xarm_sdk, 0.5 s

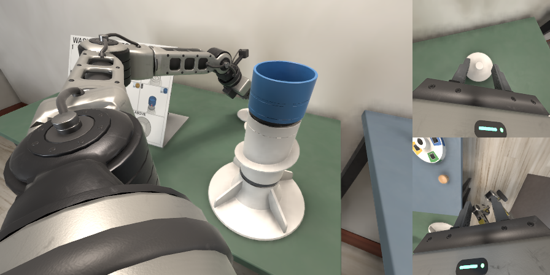R 390 -204 242, -1 0 -100, -54 -84 1, 43. L 506 585 82, 67 7 -74, 10 -100 0, 49. Base. Head 63 38. Camera 79 77 420, 36 70 -62, 89 -45 0
right.set_servo_cartesian([389.7, -204.2, 242.2, 179.5, 0.3, -32.5])
right.set_gripper_position(334)
left.set_servo_cartesian([506.2, 584.8, 81.8, 180.0, -42.3, 5.7])
left.set_gripper_position(382)
base.move(0.0, 0.0, 0.0)
head.move(63.0, 38.4)

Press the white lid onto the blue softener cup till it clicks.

right.set_servo_cartesian([389.4, -204.3, 242.3, 179.5, 0.3, -32.5])
left.set_servo_cartesian([509.6, 587.3, 71.4, 180.1, -42.3, 6.1])
left.set_gripper_position(358)
